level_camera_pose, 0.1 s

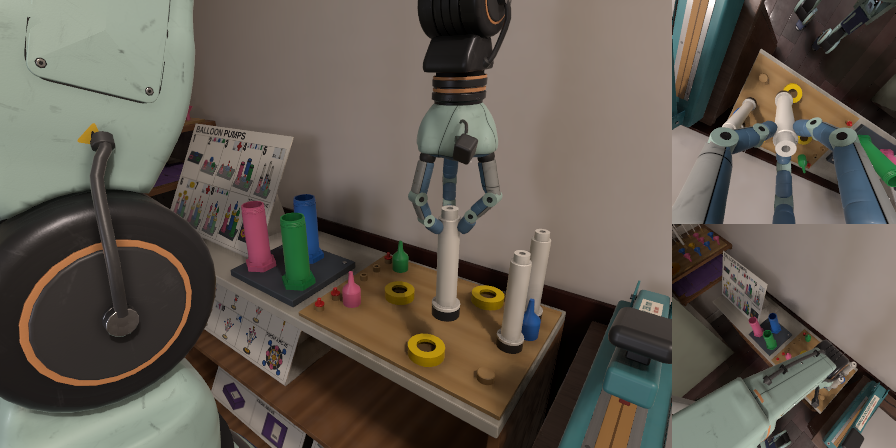R 138 213 488, 0 100 0, -77 0 64, 21, tips 0 -17 146, 17 10 146, -16 9 146. Base. Camera 448, -2 40 92, 100 5 0
R535553372500600500423500564021t500500500i500500500m500500500 B500500500

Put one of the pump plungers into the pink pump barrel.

R526549380500600500423499564007t500519489i475485484m525486483
